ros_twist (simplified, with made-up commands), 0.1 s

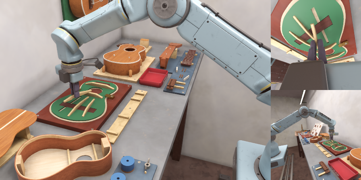R 711 -71 67, -1 0 -100, 91 -41 -1, 5. Base. Camera 282 548 488, 29 -82 -49, -94 -34 2

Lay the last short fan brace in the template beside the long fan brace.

twist: {linear: {x: 0.061, y: 0.034, z: -0.064}, angular: {x: -0.01, y: -0.04, z: 0.66}}
gripper: {position: 0.000}
cmd_vel: {linear: {x: 0.000, y: 0.000}, angular: {z: 0.00}}
